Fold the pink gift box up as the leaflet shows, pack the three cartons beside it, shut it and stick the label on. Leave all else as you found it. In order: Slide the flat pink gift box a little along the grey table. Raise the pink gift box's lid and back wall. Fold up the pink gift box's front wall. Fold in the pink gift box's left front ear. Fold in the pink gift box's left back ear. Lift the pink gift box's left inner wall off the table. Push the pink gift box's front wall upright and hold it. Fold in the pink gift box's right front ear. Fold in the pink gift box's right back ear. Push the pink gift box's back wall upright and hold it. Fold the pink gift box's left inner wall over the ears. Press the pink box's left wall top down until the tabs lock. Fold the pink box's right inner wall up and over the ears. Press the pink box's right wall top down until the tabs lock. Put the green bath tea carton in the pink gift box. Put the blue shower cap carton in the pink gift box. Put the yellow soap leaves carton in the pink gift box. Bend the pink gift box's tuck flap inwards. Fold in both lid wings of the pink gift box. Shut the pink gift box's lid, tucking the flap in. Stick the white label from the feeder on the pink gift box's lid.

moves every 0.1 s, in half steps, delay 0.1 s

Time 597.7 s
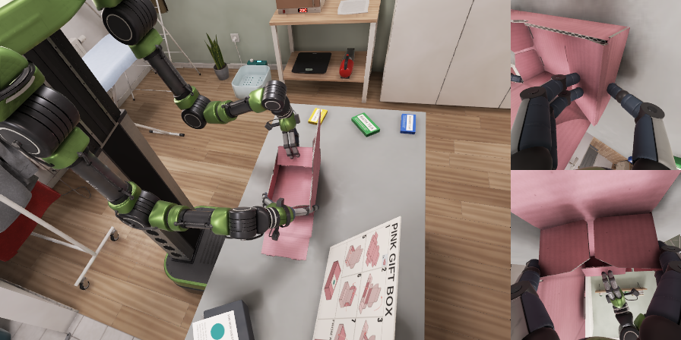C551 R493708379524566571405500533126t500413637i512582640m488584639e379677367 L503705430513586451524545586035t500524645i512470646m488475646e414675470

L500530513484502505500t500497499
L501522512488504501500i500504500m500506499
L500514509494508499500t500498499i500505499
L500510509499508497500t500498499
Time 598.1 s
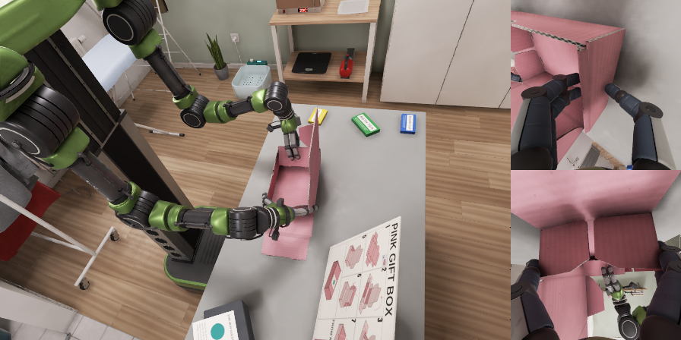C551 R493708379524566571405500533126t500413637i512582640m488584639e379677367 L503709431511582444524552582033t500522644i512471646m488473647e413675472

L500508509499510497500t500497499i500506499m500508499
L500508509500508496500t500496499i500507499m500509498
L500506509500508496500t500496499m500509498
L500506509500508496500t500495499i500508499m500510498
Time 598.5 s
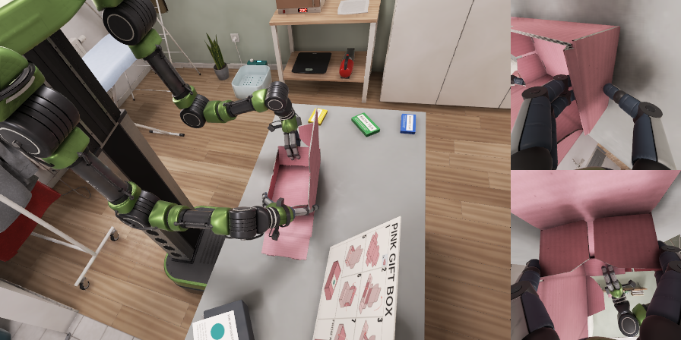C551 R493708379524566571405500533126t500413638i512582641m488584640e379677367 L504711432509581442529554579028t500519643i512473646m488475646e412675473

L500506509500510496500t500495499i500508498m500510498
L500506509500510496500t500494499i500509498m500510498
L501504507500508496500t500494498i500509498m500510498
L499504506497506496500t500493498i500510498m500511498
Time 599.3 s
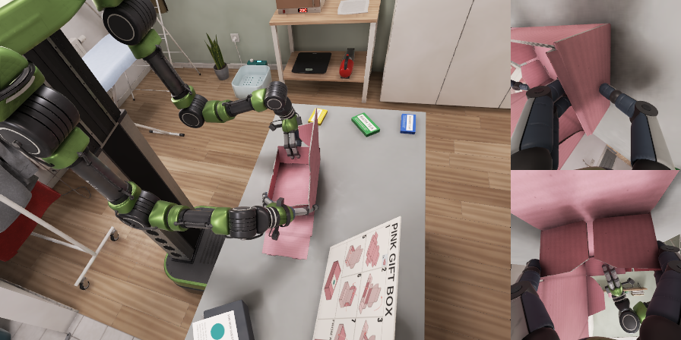C551 R493708379525566571406500533126t500413638i512581641m488584640e379677367 L504711433508580441538553576018t500513642i512477646m488480646e410676473

L497502501526492493500t500490496i500514496m500514496
L497502501533490493500t500489496i500514496m500515496
L498502499537488490500t500489495i500514496m500515495
Rt500520508i500485506m500485506 L496502498540488489500t500488495i500514496
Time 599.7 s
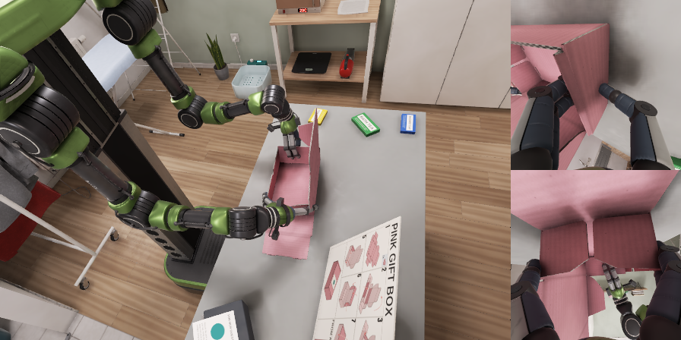C551 R493708379525566571406500533126t500413638i512581641m488583640e379677367 L504711433514586452536541584015t500512642i512479645m488482646e410676472

L496502498538488488500i500514496m500515495
L496504498536488487500t500486494i500515496m500516495
L498504499533488488500t500485493
L497504501531490489500
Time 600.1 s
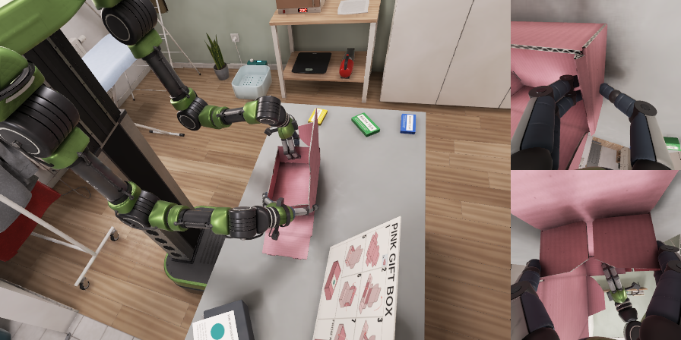C551 R493708379525566571406500533126t500413637i512581641m488583640e379677367 L503711432522593472532520593012t500512643i512481645m488484645e410676469

L499506502523492490500t500484492
L499506502515494492500
L500506504509496496500
L500506504
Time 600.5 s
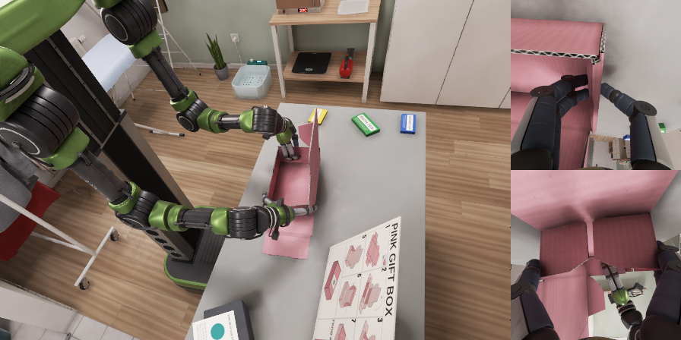C551 R493708379525566571406500533126t500413637i512581641m488583640e379677367 L503711432529595486528505596011t500513643i512483644m488485645e410675467

hold
hold
L503506508485506510500
L503506511468512522500
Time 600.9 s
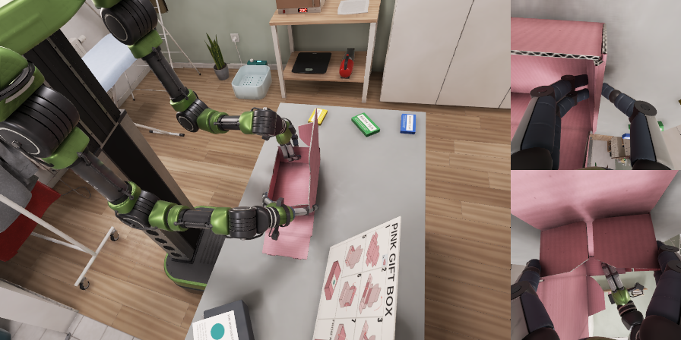C551 R493708379525566571406500533126t500413637i512581641m488583640e379677367 L503711432530595488527504596011t500513643i512483644m488486645e410675467

L505508512456518529500
L505508512452520527500
L505506512454520523500
L504506509455520521500
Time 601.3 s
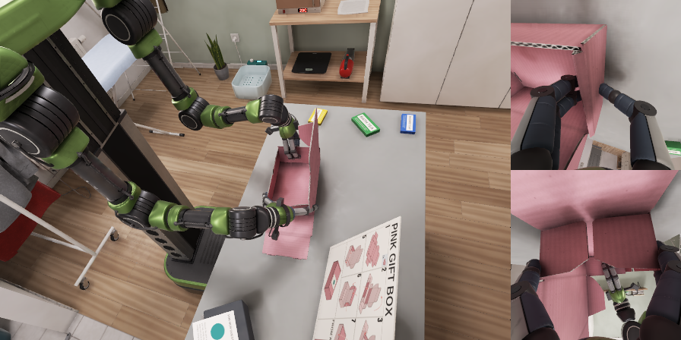C551 R493708379525566571406500533126t500413637i512581641m488583640e379677367 L504711433515593466534528590011t500511642i512481646m488484645e412675469

L503506508460518520500t500487494i500515494m500516494
L502504505464516517500
L500504504470514514500t500489496i500518493m500518493
L499502502479510509500
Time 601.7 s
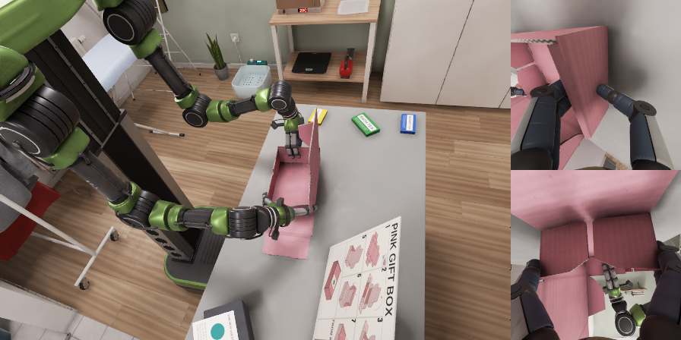C551 R493708379525566571406500533126t500413637i512581641m488583640e379677367 L504711433501583444538552577011t500509640i512479647m488482647e415675472

Lt500490497i500520491m500520492
hold
hold
Rt500514507i500488505m500490505 L496502498502498496500
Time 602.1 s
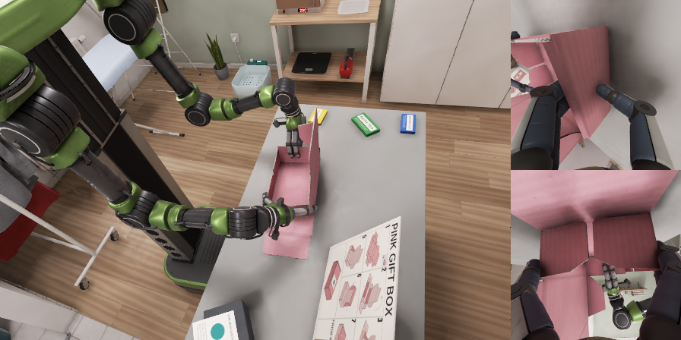C551 R493708379525566571406500533126t500413637i512581641m488583640e379677367 L504711434496578437538559571012t500509640i512478648m488481647e417674473

Rt500505503i500496502m500497502 L496502498507496495500
Rt500499500i500501500m500501500 L495500497512492490500t500491498i500521491m500521491
L496500498515492490500
Rt500501500
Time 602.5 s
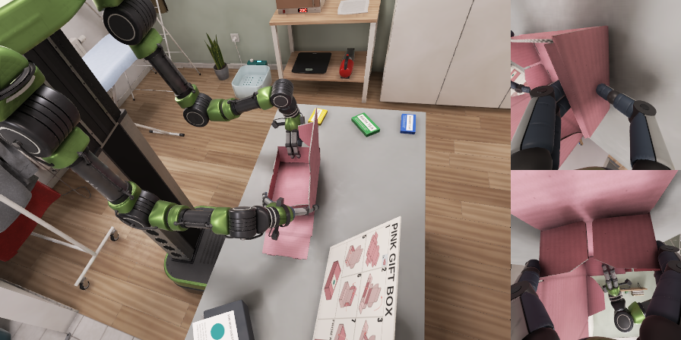C551 R492708379524566571405500533126t500411637i512582641m488584640e379677367 L504711433500581441538555575012t500509641i512479647m488482647e415675473

Ri500499500
hold
Rt500502501m500498501
Rm500497501
Ri500498501
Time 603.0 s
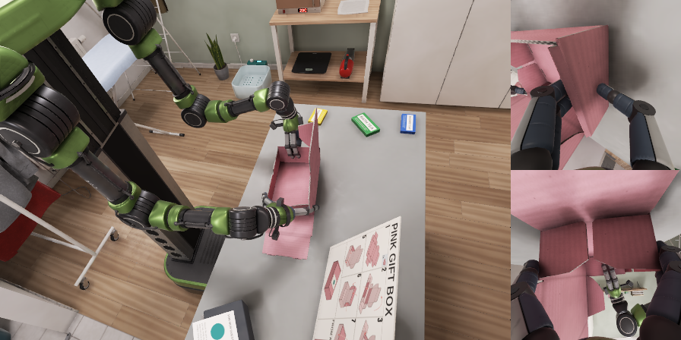C551 R493708379524566571405500532126t500411636i512583640m488585639e379677367 L504711433505583445537550578011t500509641i512480647m488483647e413675472

Rt500503502m500496501 L498502499504498497500
L498502499513494493500
L496502498522492489500
Rt500503502 L496502498527488487500
Ri500498501 L495502497532488485500
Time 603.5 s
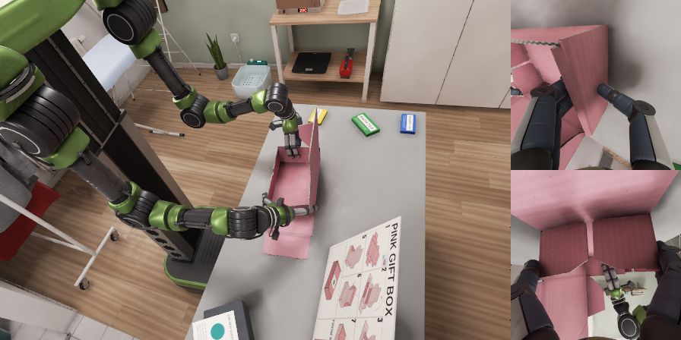C551 R493708379524566571405500532126t500411636i512582640m488584639e379677367 L504711433509586450537544582010t500510642i512481646m488484647e412675472

Rt500504502m500498502 L497504496534486486500
L497504496535486485500i500515494m500516492
Ri500498501 L496504498532486485500
Rt500504502m500497502 L496504498531488485500
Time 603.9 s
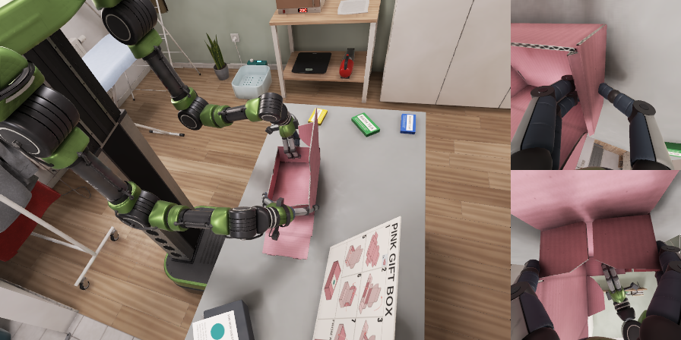C551 R493708379524566571405500532126t500412636i512582640m488584639e379677367 L504711433519593468533525591009t500511643i512483644m488486646e411675470

Rm500496502 L498504499527490487500t500487494i500512496m500514494
Ri500497501 L498504499522492489500
L499504502515494492500
Rt500504502 L499504502
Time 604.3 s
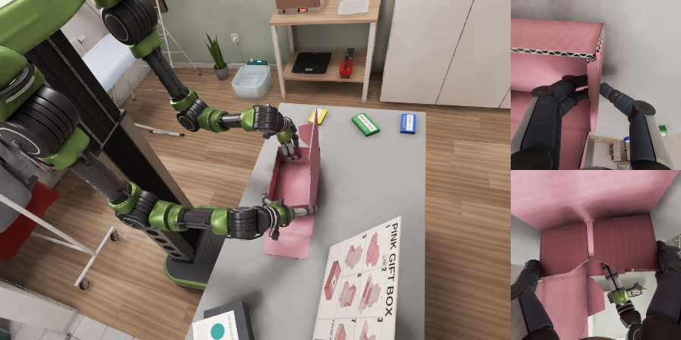C551 R493708379524566571405500532126t500412636i512582640m488585639e379677367 L503711432528595485528507596009t500512643i512485643m488486645e411675467

Rm500496502
Lt500486493i500510497
Rm500495502
hold
Rt500505503
Rt500499500i500503498m500501499
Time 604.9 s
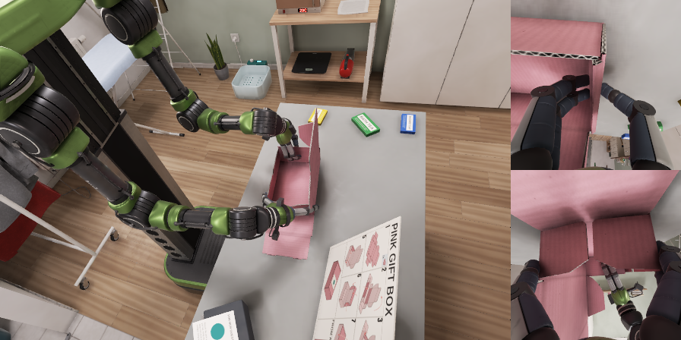C551 R493708379524566571405500532126t500412636i512582640m488583639e379677367 L503711432530595488527504596009t500512643i512485643m488487645e411675467

R497500501499500502500m500502499
R497498501498500504500t500497498i500506496m500505498
Rt500491494i500513493m500512494
R498496499497502505500t500493496i500509496m500508496 Li500509498
R497490494499502506500t500489493i500513493m500513492
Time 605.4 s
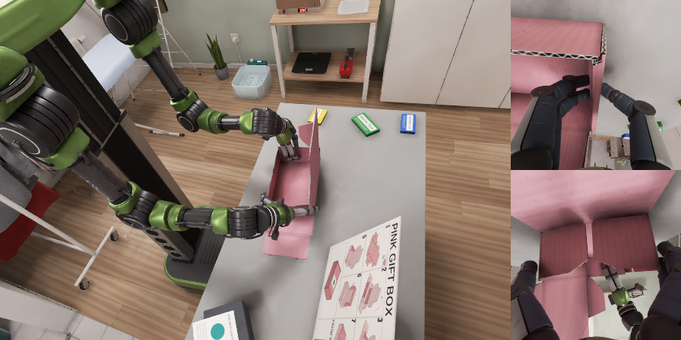C551 R492708379523567571405499533126t500406633i512591635m488592636e379677367 L503711432530595488527504596009t500512643i512485643m488487645e411675467

R494482486498504508500t500497498i500505497m500505497
R490466468496508512500t500497497i500506496m500506496
R483452455494510515500t500502501i500498501m500497501
R483448455497512519500t500499500i500499501m500499501
